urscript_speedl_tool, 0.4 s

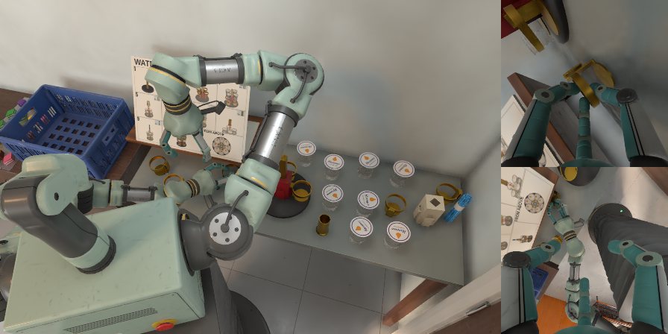R -197 680 546, 0 100 -1, -26 -1 -97, 82, tips 0 -49 147, 42 24 147, -43 24 147. L -156 1028 697, 67 42 61, -31 91 -28, 17, tips 0 17 147, 14 -8 146, -14 -8 146. Base. Camera 1859, -6 82 57, 100 7 0

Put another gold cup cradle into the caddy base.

speedl(in_tool([0.000, 0.000, 0.000, 0.00, 0.00, 0.00]), a=5) # right
rq_move(107) # right
set_thumb([0.000, 0.000, 0.000]) # right
set_index([0.000, 0.000, 0.000]) # right
set_middle([0.000, 0.000, 0.000]) # right
speedl(in_tool([0.001, 0.012, -0.028, 0.00, 0.00, 0.00]), a=5) # left
rq_move(224) # left
set_thumb([0.000, -0.002, -0.002]) # left
set_index([0.000, 0.000, 0.000]) # left
set_middle([0.000, 0.000, 0.000]) # left
set_base([0.000, 0.000, 0.000])
